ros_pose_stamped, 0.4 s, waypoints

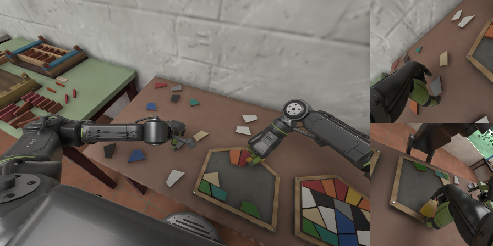R 422 -164 58, 6 -2 -100, -81 58 -6, 34, tips 15 14 124, 15 81 125, 6 45 62, -10 43 56, -22 42 51. L 403 151 56, 0 0 -100, -100 10 0, 41, tips 15 -8 125, 15 -85 125, 6 -44 74, -10 -40 66, -21 -39 60. Base. Camera 95 24 605, 58 19 -79, 31 -95 0
right_pose: {position: {x: 0.4222, y: -0.1640, z: 0.0577}, orientation: {x: -0.458, y: 0.889, z: -0.022, w: 0.021}}
right_gripper: {position: 0.0342}
right_thumb: {thumb_x: 0.0146, thumb_y: 0.0138, thumb_z: 0.1243}
right_index: {index_x: 0.0154, index_y: 0.0812, index_z: 0.1253}
right_middle: {middle_x: 0.0064, middle_y: 0.0449, middle_z: 0.0624}
right_ring: {ring_x: -0.0105, ring_y: 0.0425, ring_z: 0.0559}
right_little: {little_x: -0.0219, little_y: 0.0417, little_z: 0.0510}
left_pose: {position: {x: 0.4034, y: 0.1511, z: 0.0557}, orientation: {x: 0.671, y: -0.741, z: 0.001, w: 0.002}}
left_gripper: {position: 0.0407}
left_thumb: {thumb_x: 0.0149, thumb_y: -0.0085, thumb_z: 0.1245}
left_index: {index_x: 0.0147, index_y: -0.0848, index_z: 0.1253}
left_middle: {middle_x: 0.0064, middle_y: -0.0435, middle_z: 0.0738}
left_ring: {ring_x: -0.0099, ring_y: -0.0404, ring_z: 0.0662}
left_little: {little_x: -0.0215, little_y: -0.0386, little_z: 0.0598}
base: {forward: 0.0000, left: 0.0000, turn_left: 0.000}

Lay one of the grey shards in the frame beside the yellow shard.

right_pose: {position: {x: 0.4092, y: -0.1591, z: 0.0480}, orientation: {x: -0.569, y: 0.821, z: -0.022, w: 0.023}}
right_gripper: {position: 0.0193}
right_thumb: {thumb_x: 0.0157, thumb_y: 0.0297, thumb_z: 0.1223}
right_index: {index_x: 0.0164, index_y: 0.0668, index_z: 0.1234}
right_middle: {middle_x: 0.0064, middle_y: 0.0450, middle_z: 0.0623}
right_ring: {ring_x: -0.0107, ring_y: 0.0428, ring_z: 0.0556}
right_little: {little_x: -0.0213, little_y: 0.0410, little_z: 0.0511}
left_pose: {position: {x: 0.4103, y: 0.1623, z: 0.0410}, orientation: {x: 0.706, y: -0.708, z: 0.004, w: -0.002}}
left_gripper: {position: 0.0405}
left_thumb: {thumb_x: 0.0146, thumb_y: -0.0082, thumb_z: 0.1245}
left_index: {index_x: 0.0147, index_y: -0.0850, index_z: 0.1253}
left_middle: {middle_x: 0.0064, middle_y: -0.0431, middle_z: 0.0734}
left_ring: {ring_x: -0.0099, ring_y: -0.0404, ring_z: 0.0663}
left_little: {little_x: -0.0213, little_y: -0.0386, little_z: 0.0598}
base: {forward: 0.0001, left: 0.0000, turn_left: 0.000}
